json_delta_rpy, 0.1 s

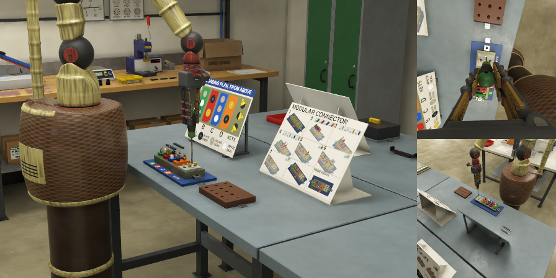R 289 -344 238, -1 1 -100, -100 9 1, 31. Base. Camera -1179 -1857 725, 69 67 -26, 70 -72 0

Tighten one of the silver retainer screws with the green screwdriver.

{"arm": {"position": {"x": 1.7, "y": -0.3, "z": -0.6}, "grip": 0.00}}
